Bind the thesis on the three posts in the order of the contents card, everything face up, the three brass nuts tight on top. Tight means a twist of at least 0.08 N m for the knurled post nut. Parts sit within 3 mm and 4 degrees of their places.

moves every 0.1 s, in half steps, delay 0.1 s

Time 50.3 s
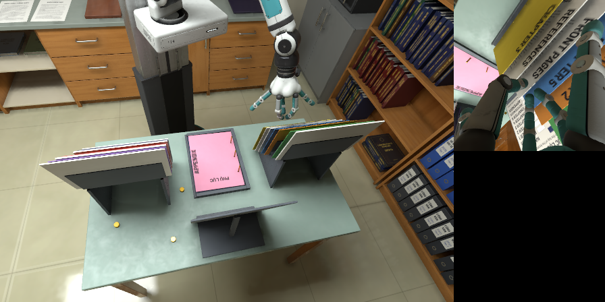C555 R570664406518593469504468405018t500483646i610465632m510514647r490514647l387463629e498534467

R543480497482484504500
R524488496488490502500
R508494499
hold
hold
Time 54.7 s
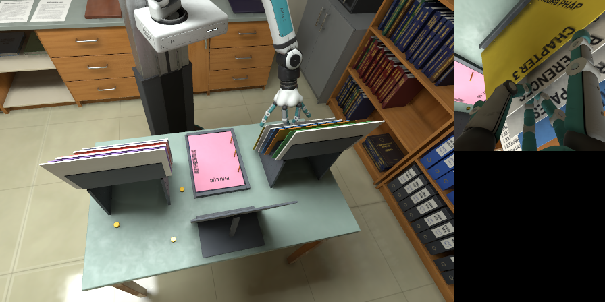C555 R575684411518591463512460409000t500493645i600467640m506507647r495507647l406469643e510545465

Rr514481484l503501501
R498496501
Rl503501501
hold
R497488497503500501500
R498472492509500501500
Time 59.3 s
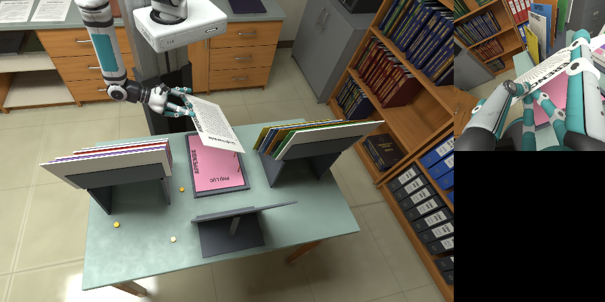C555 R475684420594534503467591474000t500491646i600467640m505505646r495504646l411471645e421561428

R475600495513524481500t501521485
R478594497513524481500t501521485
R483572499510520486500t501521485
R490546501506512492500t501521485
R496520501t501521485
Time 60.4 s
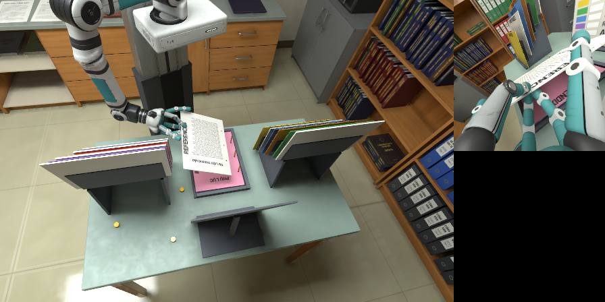C555 R470706418597521488478597489000t500491646i600467640m505505646r495504646l411471645e408591423

R503498503t501521485
Rt501521485
Rt501521485
Rt501521485
R511500496t501521485
R523502488497496499500t501521485
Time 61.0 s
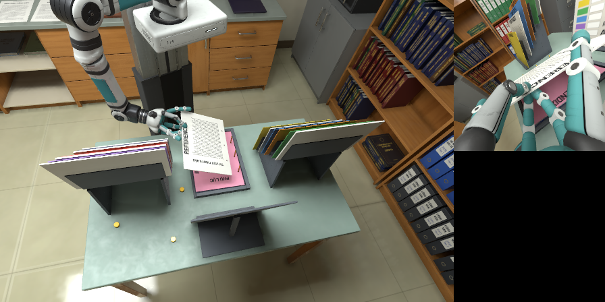C555 R471706418597521488478597489000t500491646i600467640m505505646r495504646l411471645e408591423

R532504483497494497500
R536504480497494497500t501521485
R534504481
R530504484499496498500t501521485
R518502492t501521485
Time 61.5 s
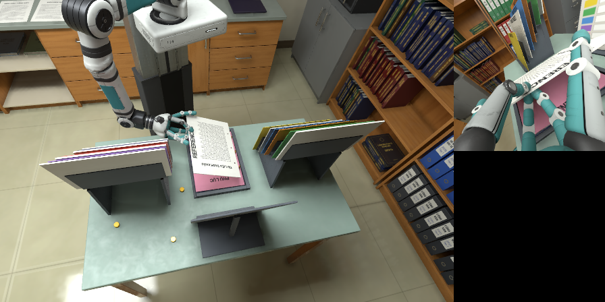C555 R479707413598519492480597486000t500491646i600467640m505505646r495504646l411471645e419594417

R508500498t501521485
R501498502497500499500t501521485
Rt501521485
hold
R501500502t501521485
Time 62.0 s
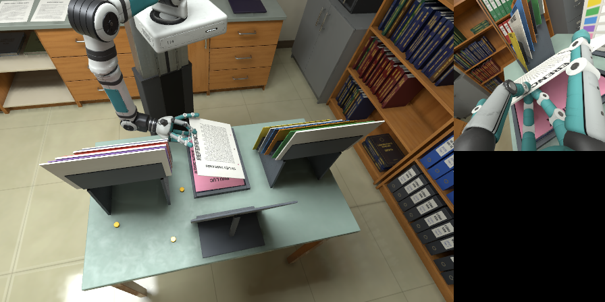C555 R481708412598519493480597485000t500491646i600467640m505505646r495504646l411471645e420594417

R503506503
R503508503500498500500t501521485
R503506503t501521485
R503506503
R503506503499500498500
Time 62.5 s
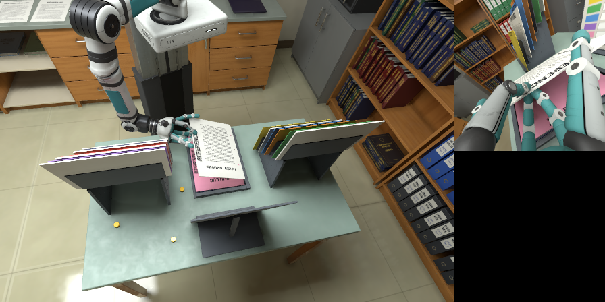C555 R482710412598519494480597485000t500491646i600467640m505505646r495504646l411471645e420596416

R503504501t501521485
R503504501t501521485
R501506504t501521485
R501506504502500499500t501521485
R499510503503500501500t501521485
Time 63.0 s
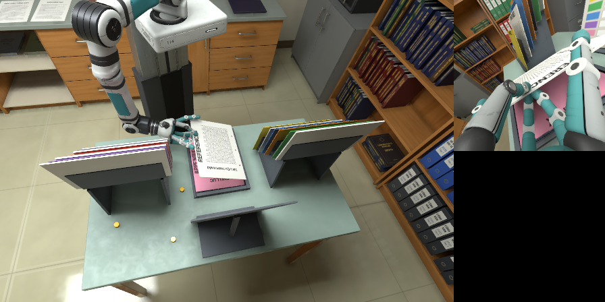C555 R482712412598519494481597486000t500491646i600467640m505505646r495504646l411471645e421598416

R496516501501500504500t501521485
R494520500501500504500t501521485
R492524501502502506500t501521485
R492528501502502508500t501521485
R494530500502500508500t501521485
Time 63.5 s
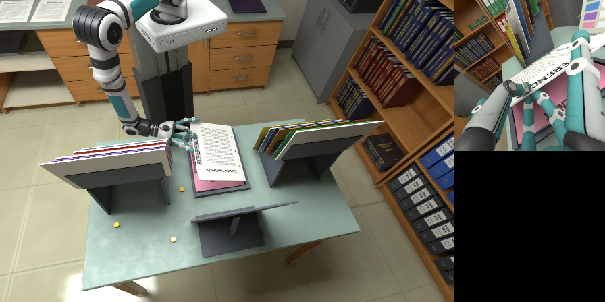C555 R481716412597522494477597488000t500491646i600467640m505505646r495504646l411471645e420601416

R496532501502500508500
R498534501501500510500
R498532501501502510500
R499530503501502508500
R497518503500500506500
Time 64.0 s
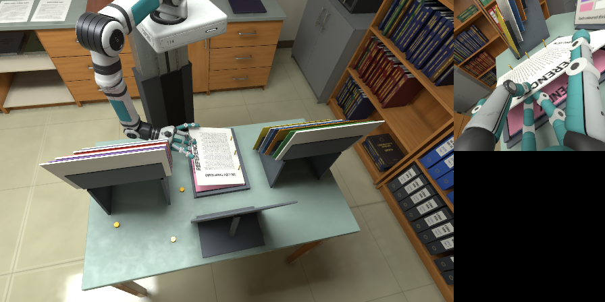C555 R480726412595530495470595490000t500492646i600467640m505505646r494505646l411471645e421605416

Rt501520486m486483485r514484486
hold
hold
R500504500501502508500
R498508501502502514500
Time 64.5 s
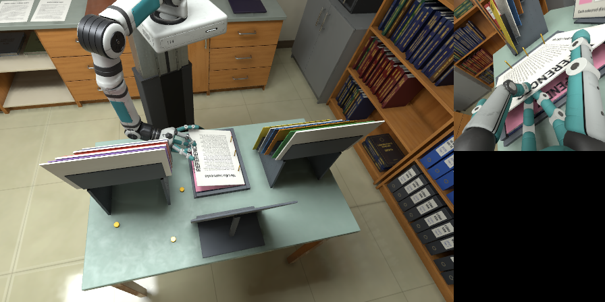C555 R480729412594533495467594491000t500492646i600467640m506505646r495505646l411471645e421606416

R499510503502502518500
R499510503502500520500
R499510503503500522500t501519487r514483484
R499510503503502522500
R499510503502502520500
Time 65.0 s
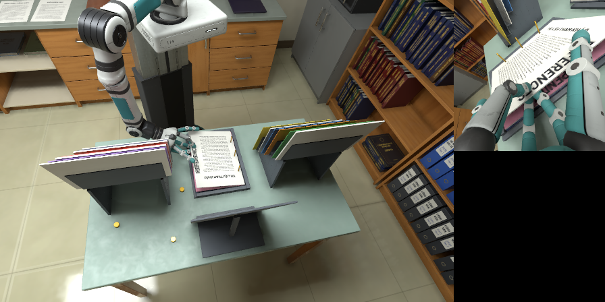C555 R479732412587549495451587494000t500492645i600467640m506506647r495506646l411471645e425599414

R498510501503500516500t500514491m488486488r511486488
R501506502501500510500t500505497m496495496r504495496
Rt500499500m500499500r500499500
Rm500499499r500499499
Rt500498500m500499499r500499499
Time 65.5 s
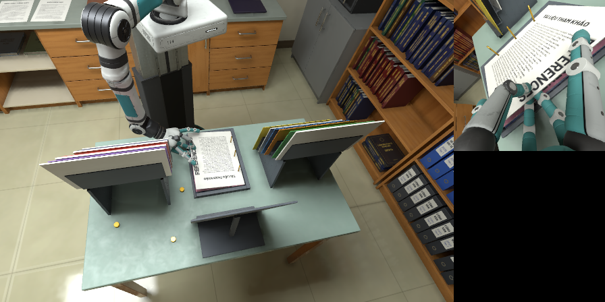C555 R479735412582557495442582495004t500491645i600467640m507508648r493508648l411471645e427597414

Rm500499499r500499499
Rt500497500m502501499r499501499
Rt500492501i504499497m505506499r497505499l492498496
Rt500490501i506498495m504507498r496506499l487496493
Rt500495501i509497492m504506498r496506499l487496492
Rr497504499l487496491
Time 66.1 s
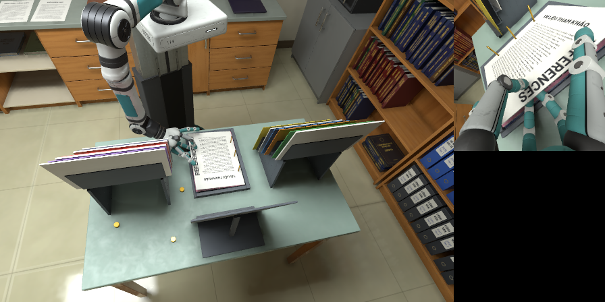C555 R479735412582558495442582495018t500482646i604466637m510514646r490513646l401468640e428597414

Rt500501500i507498494m501502499r499502500l489496492
Rt500501500m499500500l492497493
Ri503499497m498498501r500501501l495498496
hold
R497498503
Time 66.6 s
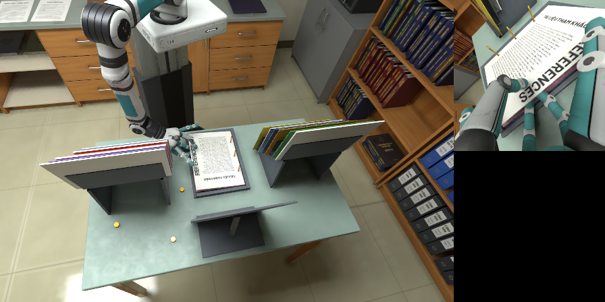C555 R479735412582558495442582495020t500483646i612464630m511516646r489515646l388463629e428597414

R485498511m499498500r501501501
R471498522
R461496528m499498500r501500501
R461494529r500499500
R470484524r500497500
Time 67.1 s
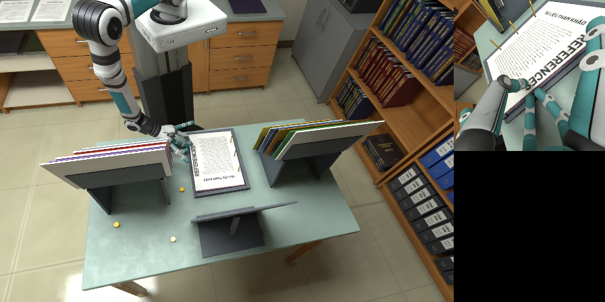C555 R473734416582557495442582495019t500483646i612464629m510514647r490516647l387463629e421597416

R481472519r500498500
R489456512497496503500
R491442505491492505500
R485430499484486509500
R477422493480480515500
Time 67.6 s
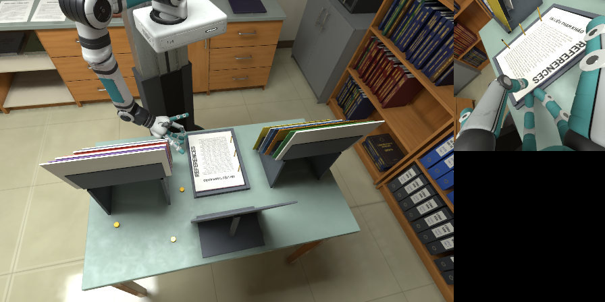C555 R467721419580560495440578487018t500483646i612464629m510513647r490514647l387463629e417582421

R472418486476478516500
R470416480474478517500
R467414475476478516500
R467416471476476518500
R467418464476476516500
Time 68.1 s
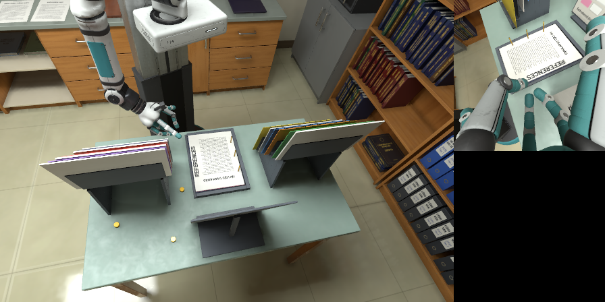C555 R458699413569572496434561457018t500483646i612464629m510513647r490514647l387463629e423554432

R467420456476478516500
R465424450476478516500
R466426446475476519500
R466428442476476518500
R468432439476476516500
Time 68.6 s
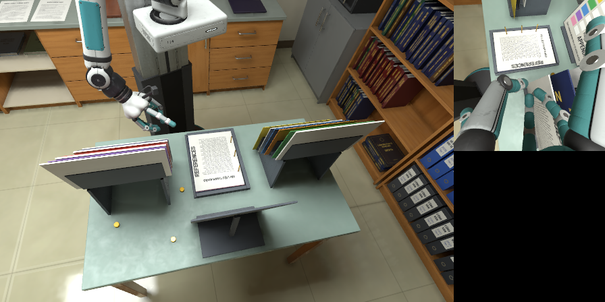C555 R449679399557581492438537431018t500483646i612464629m510513647r490514647l387463629e431537445

R468434435476476516500
R468434433476476518500
R469436432478476518500
R469436432478474518500
R469436430476474518500
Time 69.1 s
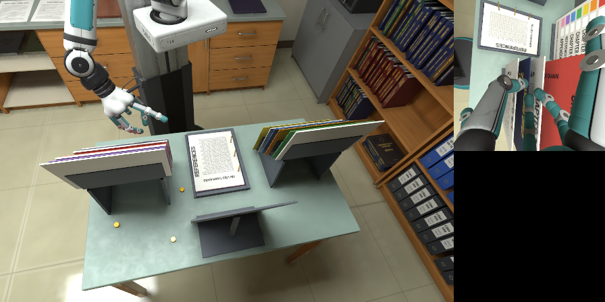C555 R439662380546588486452511413018t500483646i612464629m510513647r490514647l387463629e435531452

R467436431476476518500
R467436431478476518500
R467436431478474518500
R468436433476474518500
R468436433476476518500
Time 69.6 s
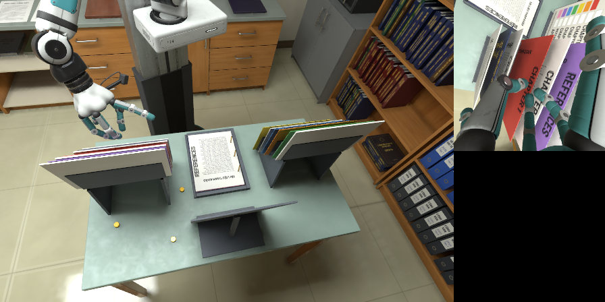C555 R430645361535591477475486404018t500483646i612464629m510513647r490514647l387463629e437530453

R468434433478476518500
R468436433479476519500
R468436433479476519500
R471440436478478518500
R476452451483482514500
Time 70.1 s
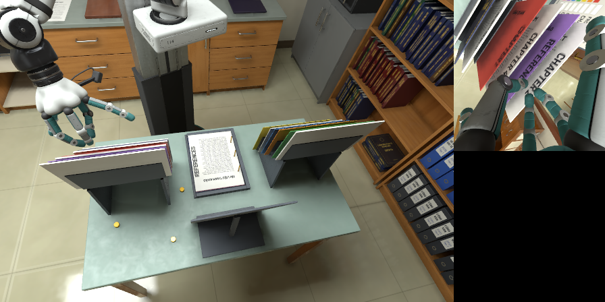C555 R422630343527591468499467406018t500483646i612464629m510513647r490514647l387463629e437531451

R483466468489488510500
R491480484493494504500
R499492496496498501500
hold
R501498504
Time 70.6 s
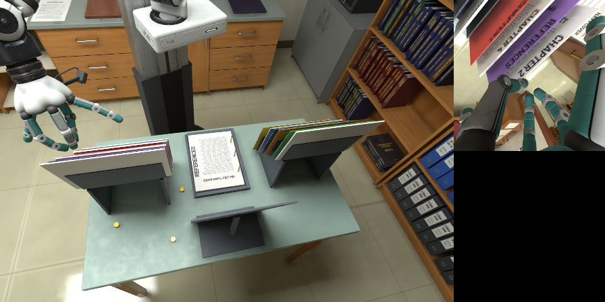C555 R418624337524590463509460409018t500483646i612464629m510513647r490514647l387463629e436532450

hold
hold
R499498504
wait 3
R499516509
R498536513
R499550517
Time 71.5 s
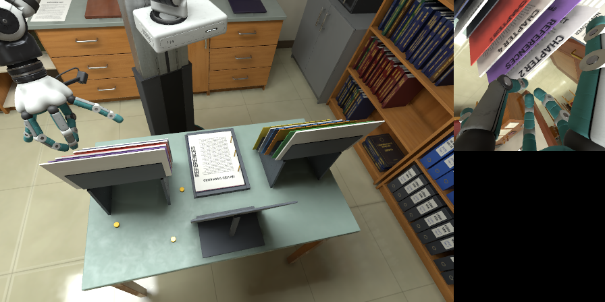C555 R418627338524590463508460409018t500483646i612464629m510513647r490514647l387463629e436532449

R497556518501500502500
R498556513
R499550511
R499540509
R499532509
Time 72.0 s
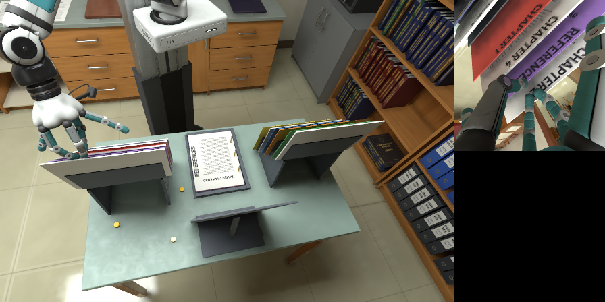C555 R418640340524590463509461409018t500483646i612464629m510513647r490514647l387463629e434534447

R499524509
R499518509
R500510506
hold
hold
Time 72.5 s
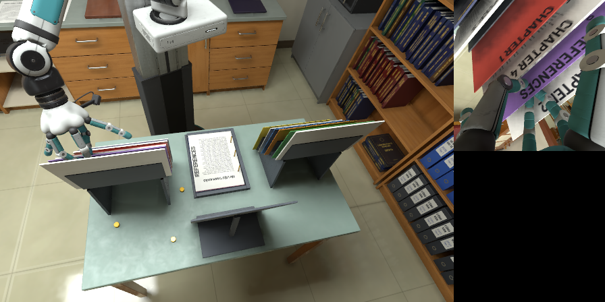C555 R417647341524590463509461409018t500483646i612464629m510513647r490514647l387463629e433536445

Rt500501500m499498500r502498500
Rt500505500m497495500r504495500
hold
Rt500505500m496495499r504494499
Rt500505500m496495499r504494499
Rt500505500m496495501r505494502
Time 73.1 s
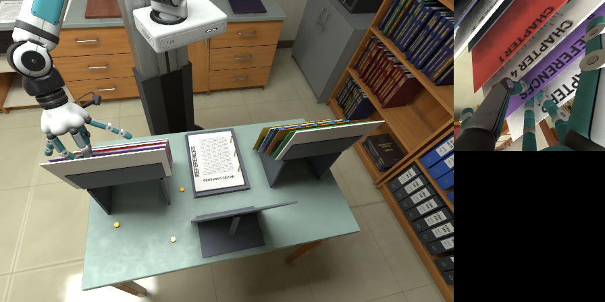C555 R417647341524590463509461409006t500488647i612464629m507509647r493508647l387463629e433536445

Rt500500499m495494502
Rt500508495i499500501m494493494r507492493l501500501
Rt500516489i497501503m489487487r512484484l504501503
Rt500524483i495502504m486484481r515482479l506502505
Rt500521485i494502505m487485484r514484483l506502505
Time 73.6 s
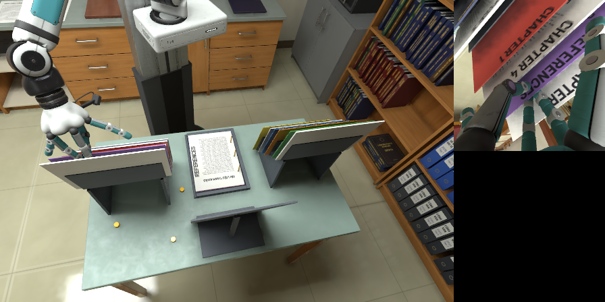C555 R417647341524590464509461408000t500491646i612464630m506505648r494505649l389464631e433536445

Rt500519487i494502505m487483485l506502505
Rt500518488i494502505m487482485l506502505
Ri494502504m487482484l506502504
Ri494502504m486481484l506502504
R501494502i493502504l506502504
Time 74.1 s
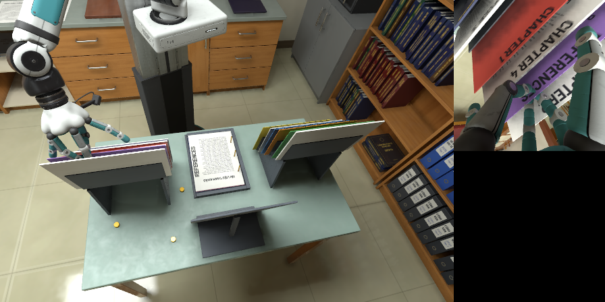C555 R417647341524590464509461408000t500494644i603467637m505506647r495506647l398467638e433536445

R501476497506498500500i494502504l506502504
R504454492513496502500i494502503l506502503
R516440491518496505500i495502503m486481483r514483485l503502502
R532436496518498505500i495501503l503501501
R558448504513498502500m486480483l503501501
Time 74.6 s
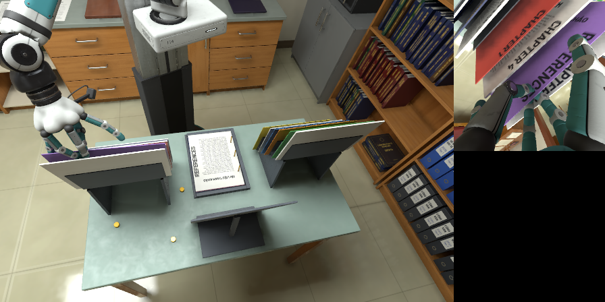C555 R419639340523593472511469406000t500494644i594470642m506506647r495506647l407470643e435536444

R585464515i496501502m486481483r514482484
R602478523l503501501
R609482525
R612488527
R614494526
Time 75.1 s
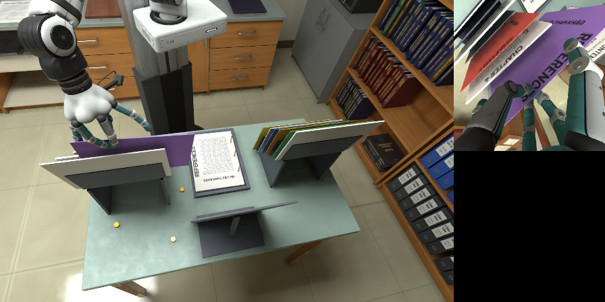C555 R444630344522595478512475404000t500494644i589471645m506506647r495506647l411471645e447530451

R612496527
R612496529
R612494529t500517488r515482483
R612494527
R611496525
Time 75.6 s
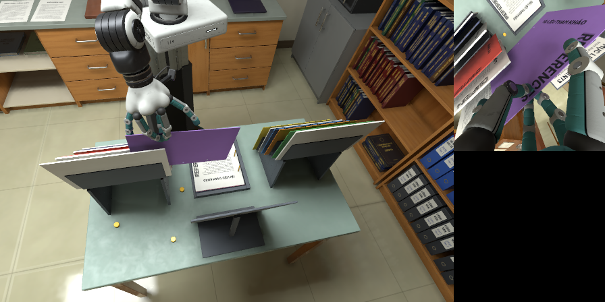C555 R472630350522595478512475404000t500494644i589471645m506506647r495506647l411471645e455526456

R607496526
R595496526504502499500
R575498524508504498500t500517489r514482485
R540504521516508497500
R508506518524512496500
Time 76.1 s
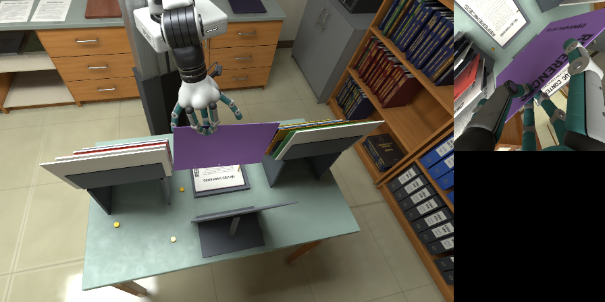C555 R500630356521596481510479403000t500493645i589471645m506505646r495506647l411471645e464526457

R487510517530516495500
R475514519534518493500
R473516519536518495500t500518487m486483485r514482484
R473516521534518495500
R475520525534518493500
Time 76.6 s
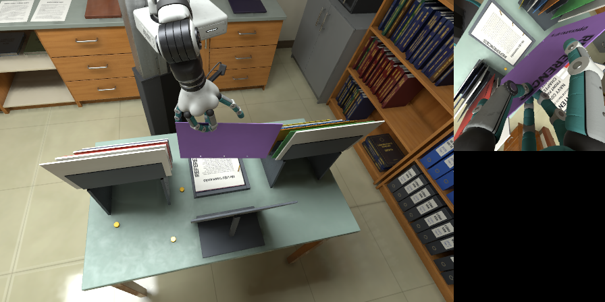C555 R496634362524597506494508401000t500493645i589471645m506505646r495505647l411471645e463531448

R473522528535518493500
R474524530535520491500
R473528532532520489500
R473534538532520488500r515482483
R474540542531520486500
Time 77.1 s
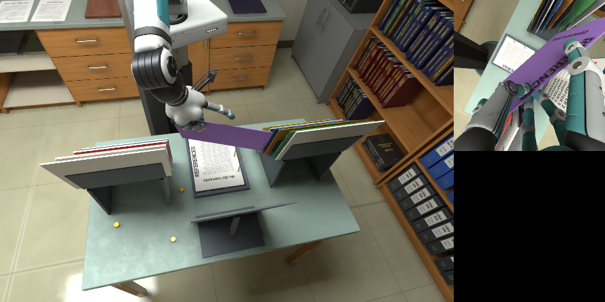C555 R490640370536589530478539410000t500493645i589471645m506505646r495505647l411471645e458537440

R474548549528522482500
R474554555525524481500
R473558559521526481500m487484486r516483483
R472562564518528479500
R472564564518530479500
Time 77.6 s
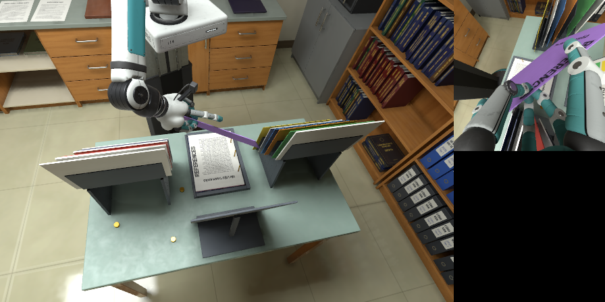C555 R484655384557572539469563429000t500493646i589471645m506505646r495505646l411471645e450541436

R474566563517530480500
R474568563517530480500
R475568565517530480500
R474570563515530482500
R476570561515532482500m487485487r513483485
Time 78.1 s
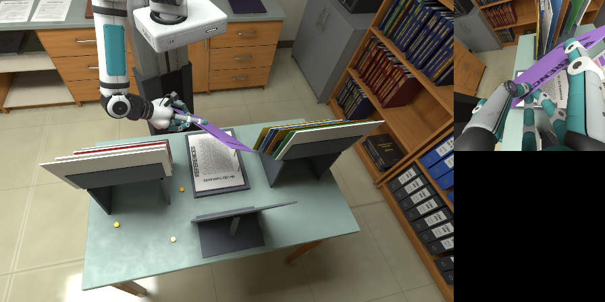C555 R478673401579553529465579450000t500492646i589471645m506504646r495505646l411471645e437551429

R479572557515532482500
R478572556515530482500
R478574549517530482500
R479574545517532482500
R481576538518530484500
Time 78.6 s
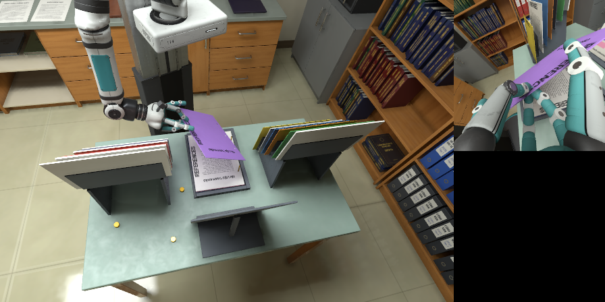C555 R473690413592537513468590471000t500492646i589471645m506505646r495505646l411471645e423567424

R482572529516528484500
R485558520513522487500m488486488r515483485
R490542514510516491500
R496520508
hold
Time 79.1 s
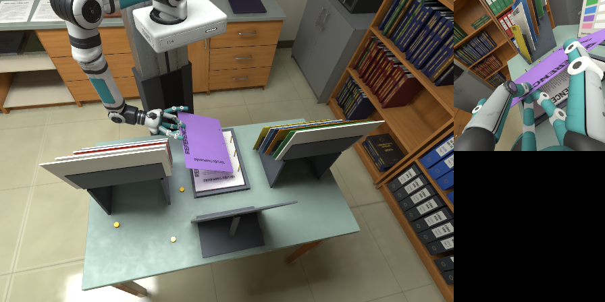C555 R469708419597523494476597491000t500492646i589471645m506505646r495505647l411471645e408592423

R502498499500500500500m486485486r515483483
hold
R503500501
R515502495499500498500
R530504488
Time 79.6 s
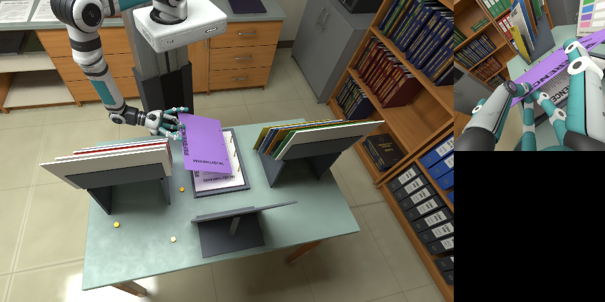C555 R469708419597523494476597491000t500492646i589471645m506504646r495504646l411471645e409592422

R539504483501500496500r514484485
R540504481501500496500
R538506481501500496500
R533504485499500496500
R519502494
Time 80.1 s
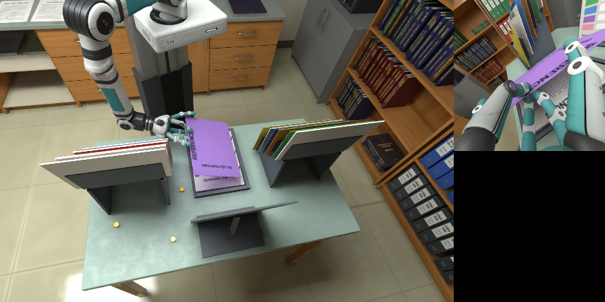C555 R478710414598520495479598492000t500492646i589471645m506504646r495504646l411471645e417595418

R506500500499500498500
R499498503
hold
hold
hold
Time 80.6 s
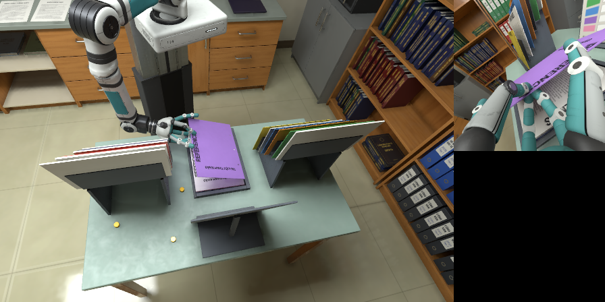C555 R481710413598519495481598492000t500492646i589471645m506504646r495504646l411471645e419596417

R503502503
R505506503
R505506503
R503506503
R503506503
R503506503
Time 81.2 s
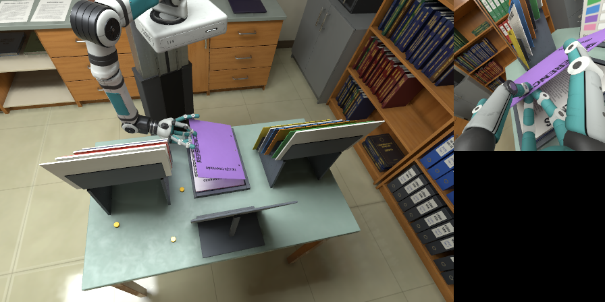C555 R481712413598519495481598491000t500492646i589471645m506504646r495504646l411471645e420598416

R503506503
R503506503
R503504501502500499500
R501506502t500519487
R499512503501500504500
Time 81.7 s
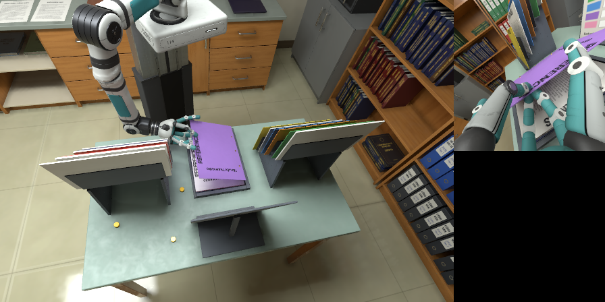C555 R482714413598519495481598492000t500492646i589471645m506504646r495504646l411471645e420601416

R494520502502502506500r514483485
R494526500502502508500
R494530500501500510500
R496534501501500510500
R496538501501500510500
